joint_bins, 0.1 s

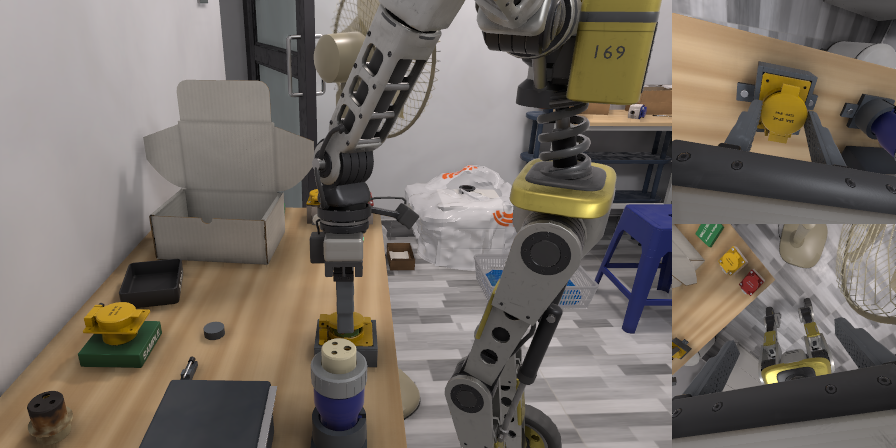R joints 126 21 -89 100 -54 97 -99, 340 -30 434, 0 0 -100, 0 -100 0, 110. L joints 3 111 -62 116 77 -37 49, 175 520 60, -9 13 -99, -44 88 16, 49. Torso joints 474. Base. Camera -103 1046 449, 45 -80 -39, -87 -48 0

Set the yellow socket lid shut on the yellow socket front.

128 128 128 128 128 128 128 255 129 129 126 127 133 133 123 101 128 128 128 128
